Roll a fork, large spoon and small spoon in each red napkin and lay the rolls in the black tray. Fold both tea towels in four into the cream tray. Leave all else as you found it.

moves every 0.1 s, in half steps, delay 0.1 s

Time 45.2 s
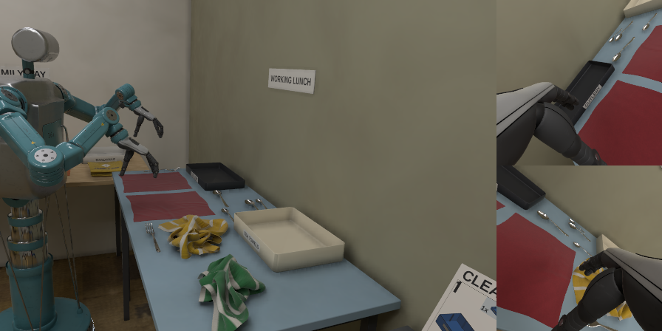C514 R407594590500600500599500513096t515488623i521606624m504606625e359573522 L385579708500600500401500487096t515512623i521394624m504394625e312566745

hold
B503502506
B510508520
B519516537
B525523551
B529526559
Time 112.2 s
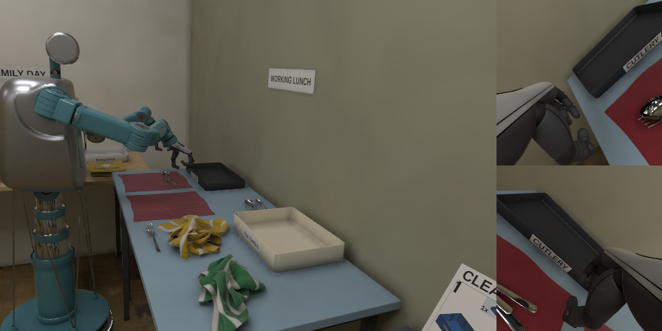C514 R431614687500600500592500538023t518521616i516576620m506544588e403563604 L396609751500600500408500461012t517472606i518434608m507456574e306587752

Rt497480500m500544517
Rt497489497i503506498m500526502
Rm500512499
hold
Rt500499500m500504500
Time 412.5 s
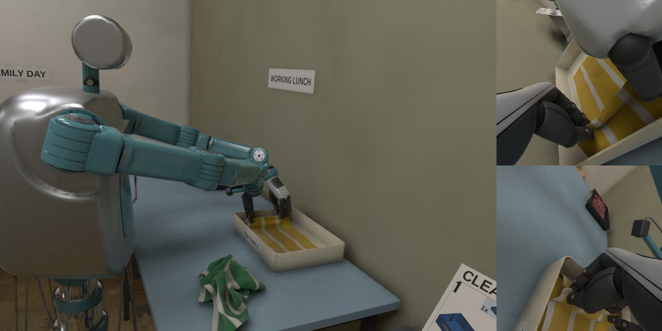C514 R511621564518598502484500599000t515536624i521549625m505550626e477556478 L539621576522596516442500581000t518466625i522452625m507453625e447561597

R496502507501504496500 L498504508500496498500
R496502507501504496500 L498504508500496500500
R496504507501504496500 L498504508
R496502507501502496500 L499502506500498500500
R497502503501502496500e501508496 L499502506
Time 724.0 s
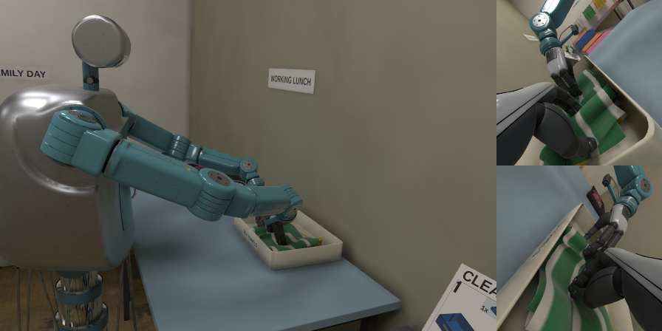C514 R536628532523597511480494598000t514546623i521551625m505548624e485565454 L522627562516597479457525586052t515481624i521413625m504415625e439571603

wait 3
R501500496 L500494500
R501492496 L500484498
R502480498 L502472498
R502468500 L503464497
R500458498502500500500 L500458498506498501500
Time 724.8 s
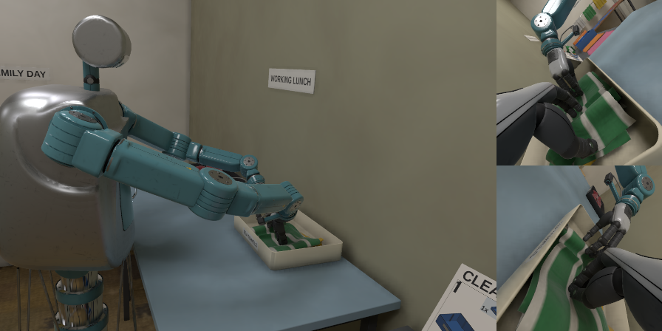C514 R536626531523597510480495598000t514545623i521551625m505548624e486564453 L523623562516597480456525586054t515483625i521413625m504415625e439570605

R499454496503500503500 L498456498512498503500e502464521
R498468498 L498470500
Rm499494496 L500490500504500501500
hold
Rt504520490i498483492
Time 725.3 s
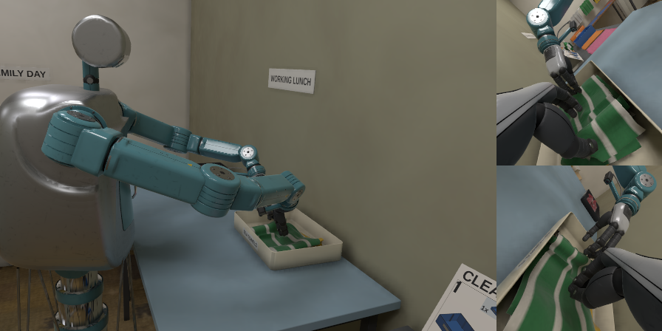C514 R536618531522597511481493598000t514546622i521550625m503547624e487561449 L523616562515598486455520587054t515483625i521413625m504415625e439564608

Rt503511495i499489496m501498499 Lt500498500i500502500m500501500
R500500498t502503498i500495498m501501500 L500500498502500500500t500495500i500508500m500507500
R501498496t501497500i500499499m500503501 L501500496504500501500i500513500m500512500
R501498494t500498500i500499500 L499500494506500501500t500496500i500513500m500512500
R502496492 L500500492507500504500t500496499i500502500m500500499
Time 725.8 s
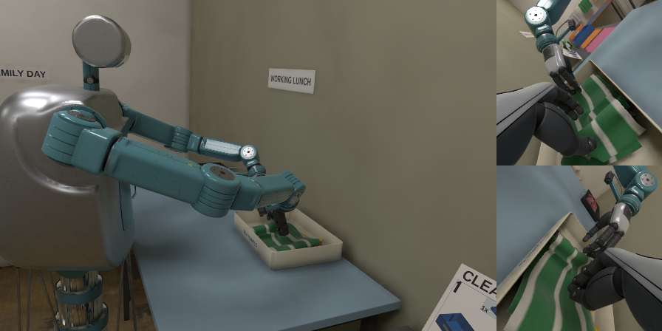C514 R536618531522597511480493598000t514543623i522551625m504549624e487561449 L523616562514598487455518588041t515479625i521423625m504423625e440564608

R505496489 L498502489511500505500t500501500i500499500m500499500
R505494487498500500500 L499504487513500505500t500501500i500500501m500500501
R505494485m500499500 L499504485513502505500t501492498i500508499m500506499
R503494486 L499506485513502505500t502481495i500514497m500509498
R503494486500500498500m501499500 L499512487513500505500t500501500i500502500m500503500
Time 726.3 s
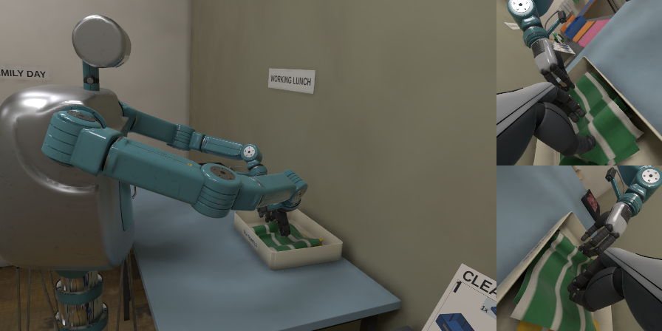C514 R537617527522597511480494598000t514542623i522551626m503550625e488560446 L522617559510599498455507589031t516474623i521429625m504428625e442562606

R505494485i499499499 L496522489509500504500
R505494487 L498526491506500501500
R502494490498500500500m500499500 L498530498
R502496492 L500526500m500499500
R503498495 L500520500
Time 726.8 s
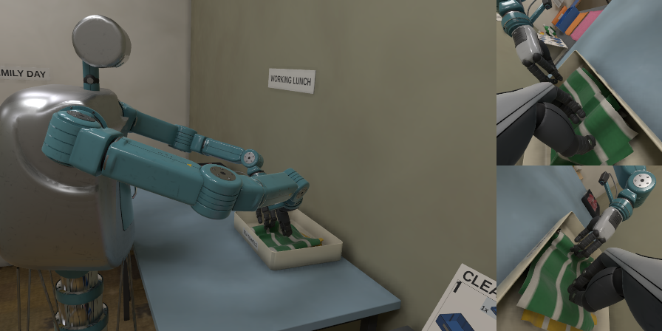C514 R538615524523597510480495598000t513541623i521549625m504549625e488559443 L522623557508600504455500589033t515477624i521429625m504429625e444562604

R501500496 L500510498
hold
hold
Ri501501500
hold
Ri501502500
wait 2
L498500502
Rt500502499
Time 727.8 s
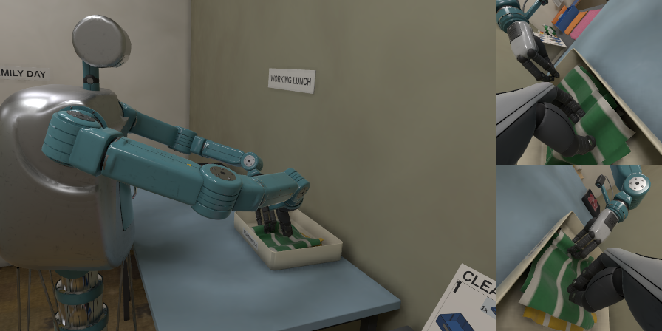C514 R538615523523597510480495598000t514541623i522548625m504549625e488559442 L522625557508600504455500589034t515478624i521429625m504428625e444564603

hold
hold
L500502498t500497500i500504500m500504500
L500504498t500496500i500505500m500505500
L500504498i500505500m500505500
Lt500496500i500505500m500505500
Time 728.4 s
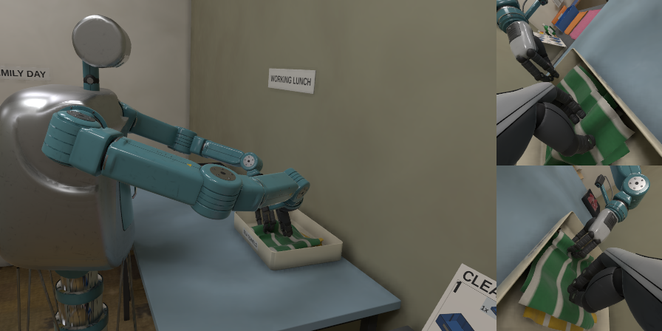C514 R538615523523597510480495598000t513540623i522548625m504549625e488559442 L521625557508600504455500589029t515476624i521432625m504431625e444564603

Li500505500m500505500
Lt500497500i500505500m500505500
Rt500501499 Lt500497500i500506500m500505500
Lt500496500i500506500m500505500
Lt500496500i500506500m500505500
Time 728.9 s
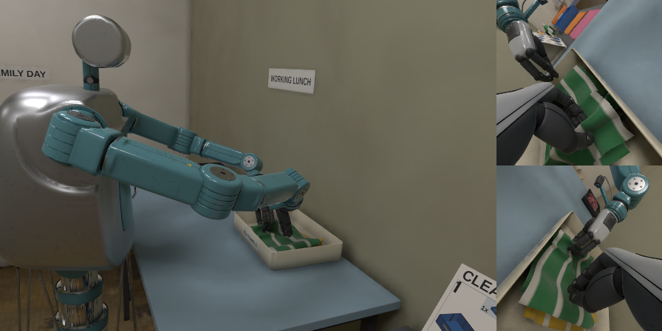C514 R538615523523597510480495598000t513540623i522548625m504549625e488559442 L521626557508600504455500589016t515471624i521440626m504439625e444564603

Lt500496500i500506500m500505500
Lt500496500i500506500m500505500
Rt501502500 Lt500496500i500507499m500506500
Lt500495500i500508498m500506500
Lt500496500i500508498m500506500
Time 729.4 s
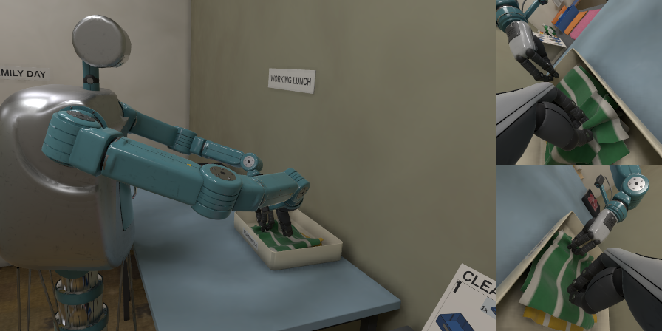C514 R538615523523597510480495598000t513540623i522548625m504549625e488559442 L521626557508600504455500589007t515468625i521446627m504446626e444564603

L500502500t501495499i500504499m500502499
Lt502483495i499511496m500505497
Lt503473491i497517493m501507496
Lt505468488i497521491m501509496
Li496516492
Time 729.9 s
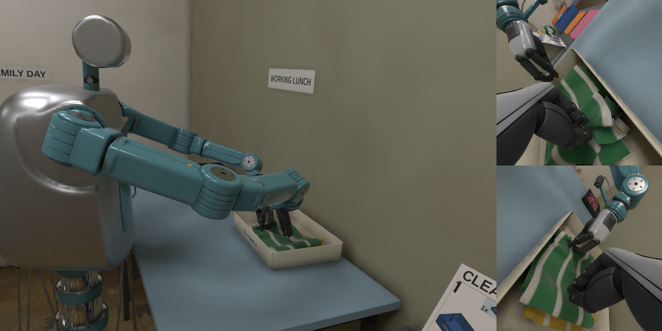C514 R538615523523597510480495598000t513540623i522548625m504549625e488559442 L521626557508600504455500589000t514466625i523452625m504451625e444564603

Lt504470488i494514493m500510495
Lt505470488i497517492
hold
Lm501510495
hold
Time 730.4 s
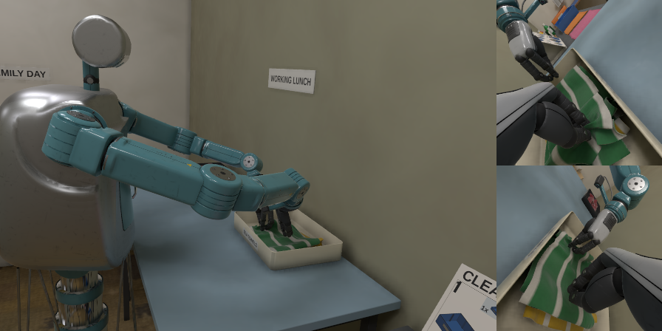C514 R538615523523597510480495598000t513540623i522548625m504549625e488559442 L521626557508600504455500589000t513466625i521452625m503450626e444564603

L502498500
L502494500t506470488i498518491
L502488502
L502484502
L502482502
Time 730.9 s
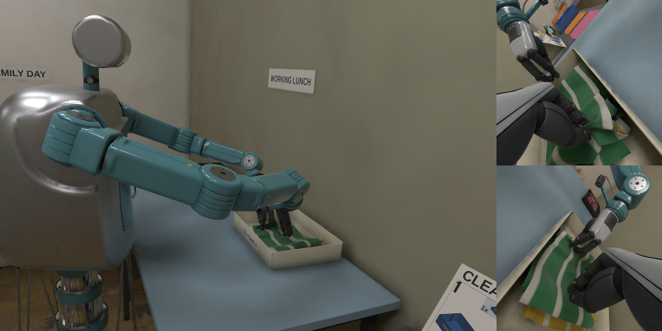C514 R538615523523597510480495598000t513540623i522548625m504549625e488559442 L522625557508600504455500589000t512466625i521451625m502451626e444564603

L502482500
L502484500500500502500
L502488500
L502492500
hold
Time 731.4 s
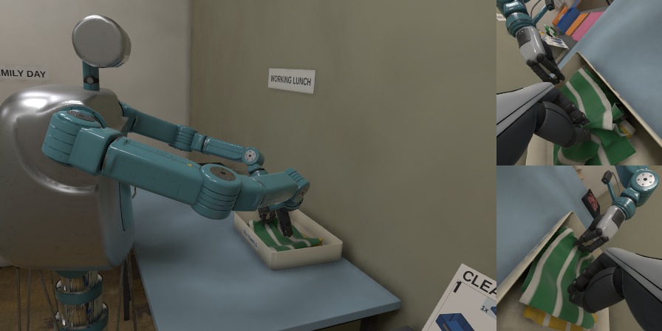C514 R538615523523597510480495598000t513540623i522548625m504549625e488559442 L522620558507600504455500589000t512465625i521451625m502451626e445562604

hold
hold
L500498500502500500500
L500494500506500501500
L502488498509502504500
Rt501502499 L502484498511502505500
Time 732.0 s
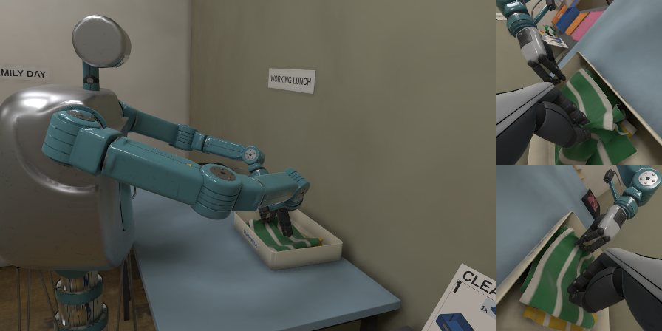C514 R538615523523597510480495598000t513540623i522548625m504549625e488559442 L522619558506600506455497589000t512465625i521451625m502451626e446560603

L502484498511500505500
L502486500511498505500e513476495
L502488500509500504500
L502490498507500504500
hold
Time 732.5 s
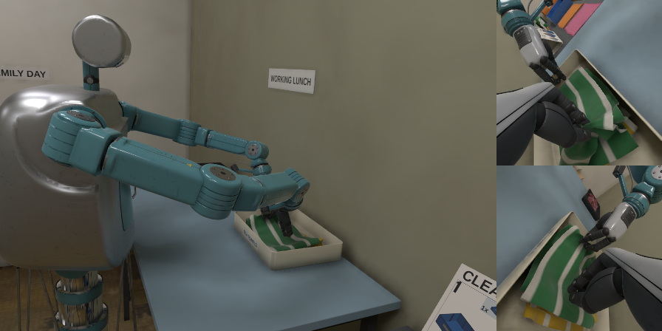C514 R538615523523597510480495598000t514540623i522548625m504549625e488559442 L523615558503599516456487589000t512466625i521451625m502451626e449555601

hold
hold
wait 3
L500500502504500501500
L500502502508500502500
L500502502511500505500
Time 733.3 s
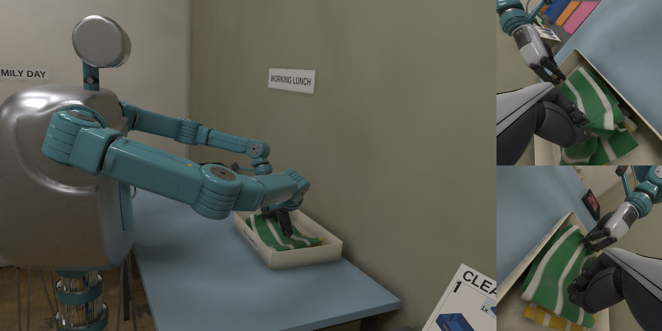C514 R538615523523597510480495598000t514540623i522548625m504549625e488559442 L523615558502598518456485588000t512466625i521451625m502451626e450555601

L500504502517500508500
L500504502521500509500
L499506504525500509500
L499506506526500510500
L499506506528500510500
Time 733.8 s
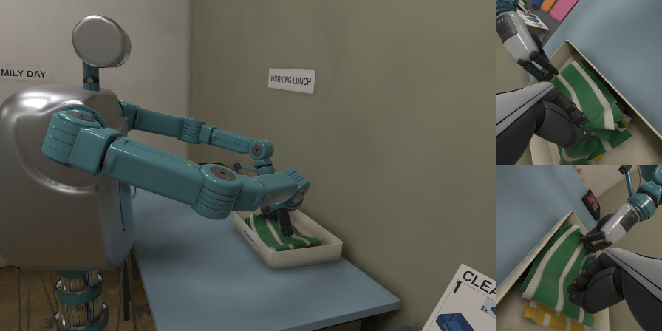C514 R538615523523597510480495598000t514540623i522548625m504549625e488559442 L522616559495594533457468585000t512466625i521452625m502451626e454552596

L499506504528500512500
L501506504526500512500
L501508504523502509500
Rt501503500 L499506504519502506500
L499502504515500505500
